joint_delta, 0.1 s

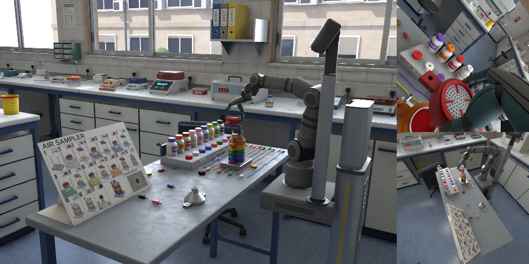R joints 37 -25 20 113 22 56 -22, 404 -23 239, 0 0 -100, 100 -1 0, 73, tips 12 -1 104, 18 85 105, 3 84 105. Torso joints 437. Base. Camera -364 1621 606, 50 -84 -24, -86 -51 1

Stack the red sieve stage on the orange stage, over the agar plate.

R494485486514508510487485t501521500i499486502m500494501 B500500500
